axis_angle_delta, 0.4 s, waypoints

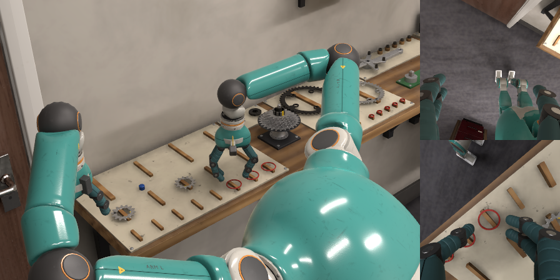R 381 -303 890, 1 1 -100, 85 53 2, 47, tips 0 -32 145, 12 31 147, -12 31 147. L 399 252 1105, 0 0 -100, 0 -100 0, 126, tips 0 75 145, 12 -74 147, -12 -74 147. Base. Camera -331 964 1913, 44 -72 -53, -87 -50 -5

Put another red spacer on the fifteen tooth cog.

right position: 0.0 0.1 -2.7; rotation: 0.13 0.27 -0.95 0.2; gripper: 4.7; thumb: 0.0 0.0 0.0; index: 0.0 0.0 0.0; middle: 0.0 0.0 0.0
left position: 0.0 0.0 0.0
base: 0.0 0.0 0.0
